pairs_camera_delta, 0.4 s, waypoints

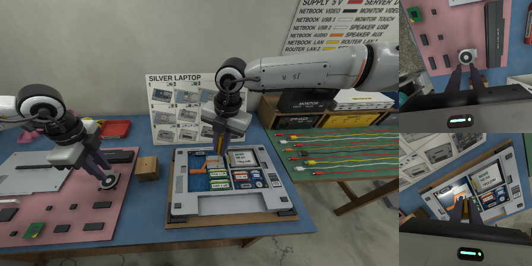R 71 59 499, 0 71 70, 85 37 -38, 17. L -307 125 468, 0 71 71, -5 -71 70, 26. Base. Head 0 45. Camera 1332, 0 -71 -71

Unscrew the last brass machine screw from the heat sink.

R: position x=+4 y=-6 z=+4 rotation rx=+0.3 ry=+36.8 rz=+36.5 grip=-17 | L: position x=+0 y=+0 z=+0 grip=-1 | base forward=+0 left=+0 turn_left=+0.0
